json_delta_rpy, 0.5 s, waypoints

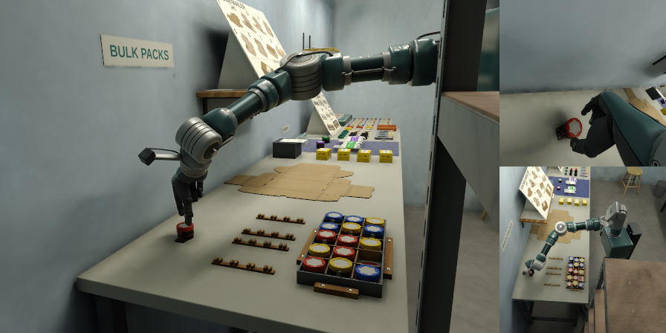R 678 -60 56, 1 -1 -100, 50 -86 2, 30, tips 15 15 124, 15 78 126, 6 43 74, -10 40 66, -21 39 60. Base. Camera 427 739 367, 11 -97 -23, -99 -11 -3

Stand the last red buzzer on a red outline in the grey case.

{"arm": {"position": {"x": 0.8, "y": -0.6, "z": -19.7}, "rotation": {"roll": 0.1, "pitch": 0.1, "yaw": -0.5}, "grip": 0.31, "thumb": {"thumb_x": -0.1, "thumb_y": -0.4, "thumb_z": 0.0}, "index": {"index_x": -0.3, "index_y": 0.3, "index_z": 0.0}, "middle": {"middle_x": 0.0, "middle_y": 0.0, "middle_z": 0.1}, "ring": {"ring_x": -0.1, "ring_y": 0.1, "ring_z": -0.3}, "little": {"little_x": -0.2, "little_y": 0.4, "little_z": -0.4}}, "base": {"forward": 0.1, "left": 0.0, "turn_left": 0.0}}
